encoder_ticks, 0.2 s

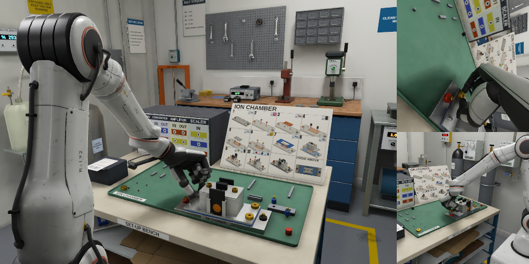R joints -16 10 121 -78 45 43, 601 0 33, -4 -54 -84, 100 0 -5, 5, tips 21 47 154, 26 84 155, 9 63 90, -14 59 80, -31 59 73. Torso joints 439. Base. Camera -169 -343 491, 88 40 -27, 40 -91 -3
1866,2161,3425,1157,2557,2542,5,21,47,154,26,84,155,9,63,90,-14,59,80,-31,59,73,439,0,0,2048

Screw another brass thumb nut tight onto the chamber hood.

1852,2192,3385,1171,2641,2552,0,26,62,148,28,72,149,9,63,90,-14,61,79,-30,59,72,439,0,0,2048
